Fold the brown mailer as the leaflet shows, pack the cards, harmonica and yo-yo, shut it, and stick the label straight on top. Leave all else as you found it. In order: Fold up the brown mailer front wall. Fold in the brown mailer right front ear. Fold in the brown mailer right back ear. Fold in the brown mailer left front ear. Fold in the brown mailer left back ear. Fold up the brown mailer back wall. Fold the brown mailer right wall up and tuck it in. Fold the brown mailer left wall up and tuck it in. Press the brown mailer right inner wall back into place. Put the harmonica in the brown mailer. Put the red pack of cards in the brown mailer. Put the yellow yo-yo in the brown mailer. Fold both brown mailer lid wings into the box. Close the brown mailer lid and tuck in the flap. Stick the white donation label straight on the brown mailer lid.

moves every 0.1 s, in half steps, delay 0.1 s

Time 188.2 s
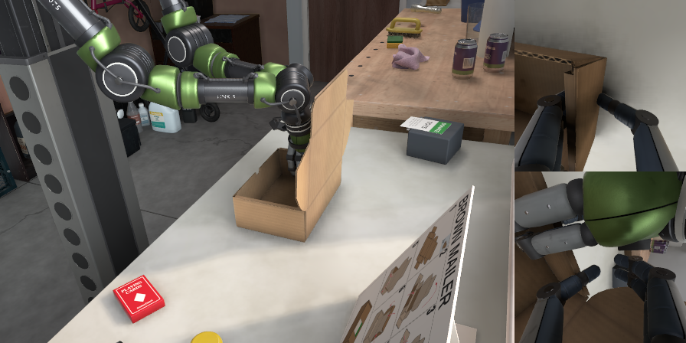C529 R536625504549557566533418547025t500484643i512526646m488526646e430563475 L519645509491596475539527588002t500503639i512484646m488483647e451571558

hold
hold
R481504466508498496500t500462499i500504500m500504500 L502502497t500491496i500515494m500516494
R464486435512498494500 Lt500497498i500505498m500506498
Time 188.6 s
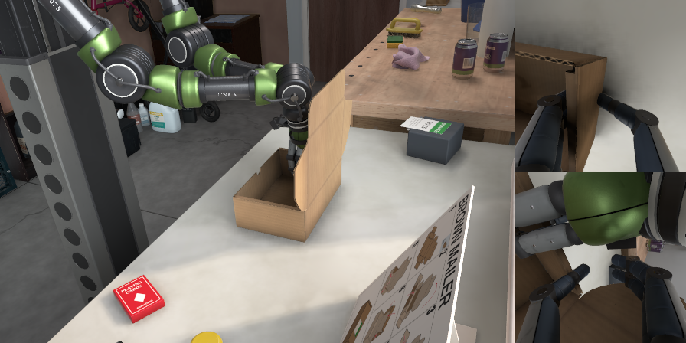C529 R536623504549556566533417546031t500476645i512524646m488524646e430563475 L519645508491596475539526588002t500503639i512484646m488483647e451571558

R445482401517498490500t500465499 Lt500501500i500499500m500499500
R431488380520498487500 L501500498t500502500i500498500m500498500
R431484375522498484500t500503500 L500496497t500504501i500498500m500498500
R434482382522498484500t500524500 L498492499t500504501i500497500m500497500
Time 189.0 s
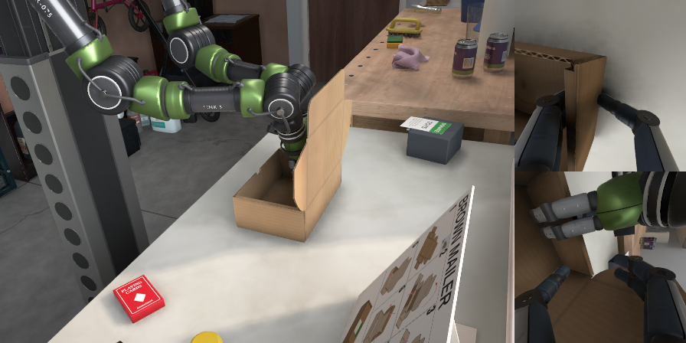C529 R529620488552547572528412538069t500441645i512528646m488528646e418569468 L520645508490596476539526588007t500505639i512482647m488481647e451572559

R451488418t500526500 L497488500t500519504i500490500m500490499
R473494460t500517499 L498486503t500521505i500491500m500492500
Lm500494500
Rt500504500 L499494502t500508502m500498500
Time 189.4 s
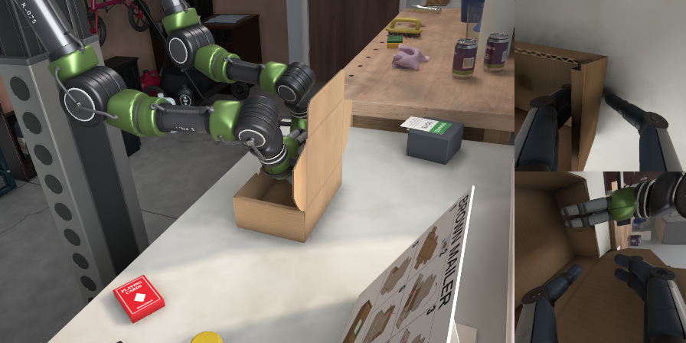C529 R521618475553538575522408531043t500468646i512528646m488528646e414570465 L519643508491597476539526588033t500523644i512473647m488473647e450572559

Lt500503501
Lt500502501
hold
hold
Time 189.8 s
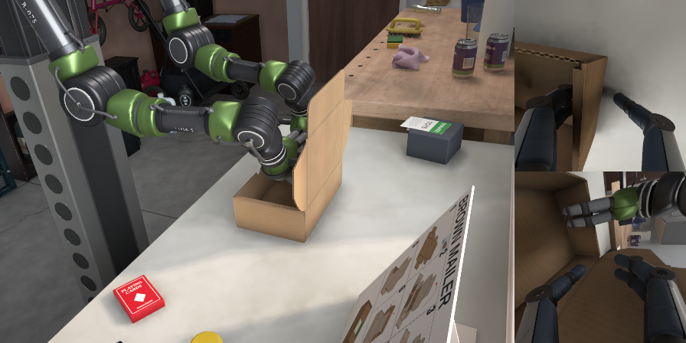C529 R521618475553538575523408531040t500471646i512528646m488528646e414570465 L519643508490597476539526588039t500528645i512472647m488472647e450572559

hold
L499500502
L498502503
hold
hold
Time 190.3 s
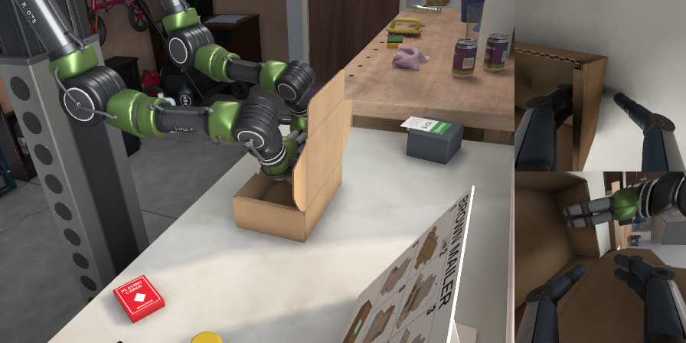C529 R521618475553538575523408531040t500471646i512528646m488528646e414570465 L519643508490596476539526588040t500529645i512472647m488472647e450572559

hold
R481500488488498506500t500505500i500497500m500496500 L499480502
R462500477474496515500i500496500 L499458502
R450502467464494521500i500496500m500496500 L499428502
R445502466462494524500t500503499i500499500m500499500 L496408502
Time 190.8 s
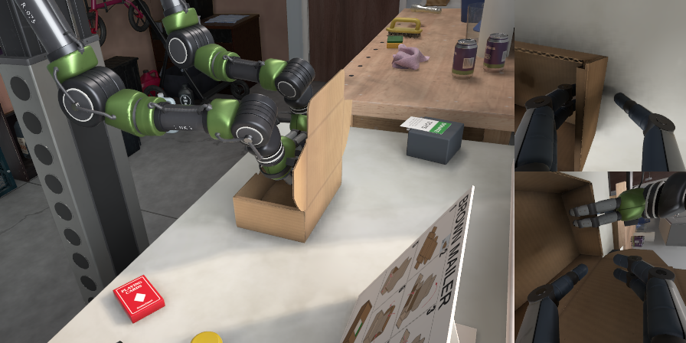C529 R518619472550547572527412539033t500475646i512525646m488525646e412571466 L519639508491596475539526588040t500529645i512472647m488472647e449572560

R444502465462494524500t500507498i500496499m500495499 L496394502
R445502466460494523500t500499500i500499500m500499500 L496396495497500500500
R447502465460494523500t500498501 L499422462486496505500
R445504466459494524500i500500501 L498452423474492508500
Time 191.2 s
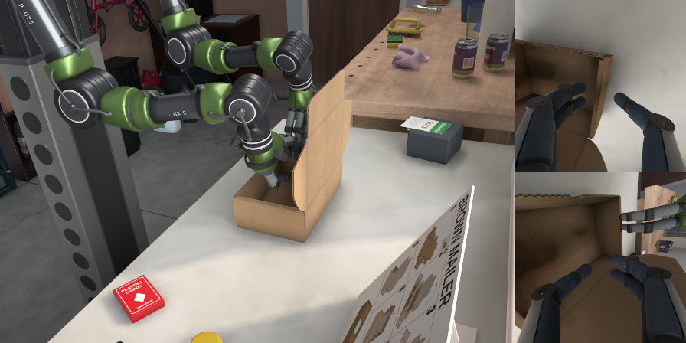C529 R508620466540569561536427559027t500478645i512523646m488522646e409572468 L519622508491596475539527588040t500529645i512472647m488472647e450572559

R445504466461494525500 L497474395466488512500
R447504465462494524500 L493482387463486512500
R448504466462494524500 L487484388462488514500
R447504467460494523500 L479486392462488517500
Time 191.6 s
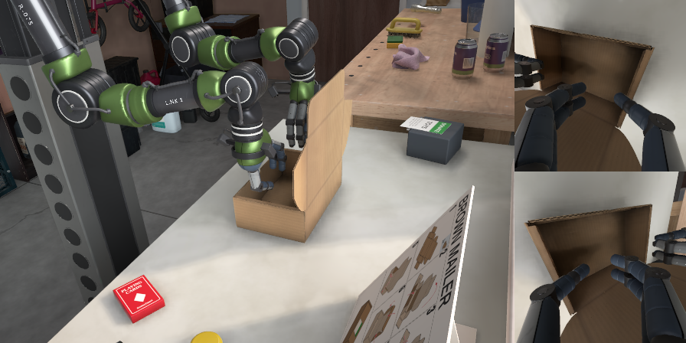C529 R500621460529584546542446573030t500476646i512523647m488523646e408572469 L519617493488590459532543585040t500529645i512472647m488472647e453570555

R446504469459494524500 L472488394461492518500
R447508470463494522500t500503500i500497500m500497501 L467494395461494518500
R464530478474496515500t500505499i500497499m500498500 L461500393460496517500
R481554488t500504500i500497500m500498500 L456506392459498514500
